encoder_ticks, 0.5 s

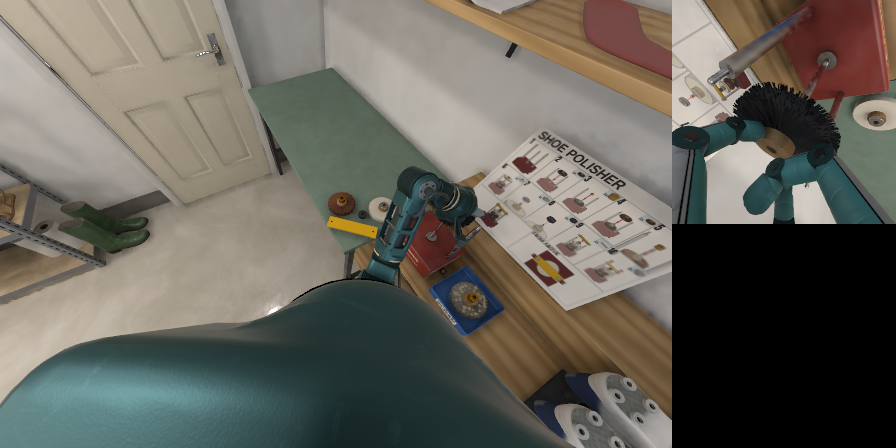R joints 9 24 119 -55 -99 -104, 537 -201 282, 54 -33 -78, 29 94 -20, 38, tips 0 -30 145, -18 -11 99, -26 15 154. Torso joints 701. Camera 95 18 800, 49 14 -86, 27 -96 0
2155,2326,3399,1427,920,866,38,0,-30,145,-18,-11,99,-26,15,154,701

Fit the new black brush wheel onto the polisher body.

2153,2286,3367,1432,959,923,23,0,-23,143,-18,-11,99,-13,7,148,701
